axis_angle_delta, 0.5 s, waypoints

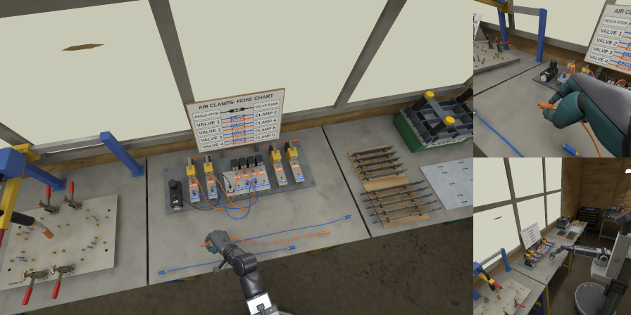R 657 217 125, 4 51 -86, 97 17 15, 0, tips 18 39 122, 16 63 122, 7 33 73, -8 29 66, -17 31 58. Base. Camera 493 103 1165, 47 -7 -88, -19 -98 -2

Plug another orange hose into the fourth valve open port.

position: 4.8 -8.6 6.1; rotation: -0.68 -0.52 0.52 20.9; thumb: 0.1 1.5 -0.5; index: 0.2 -1.4 -0.4; middle: 0.0 0.0 -0.2; ring: 0.0 0.0 -0.2; little: 0.1 0.0 0.0
base: 0.0 0.0 0.0
